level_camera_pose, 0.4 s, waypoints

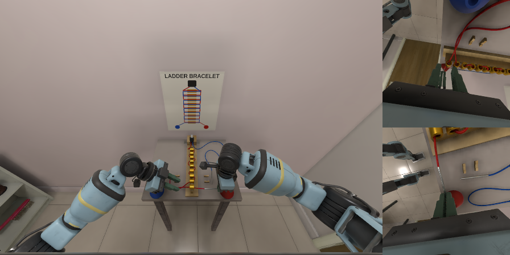R 126 560 256, -2 100 -5, 0 5 100, 3. L -62 528 256, 71 71 0, 6 -5 100, 25. Base. Head 0 40. Camera 621, 0 64 77, 100 0 0
R531640314498600495500505600003 L485632314571571500506495600025 B500500500 E500500

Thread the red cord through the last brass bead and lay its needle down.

R560638306492598480496520598000 L479628310570571499513488598025
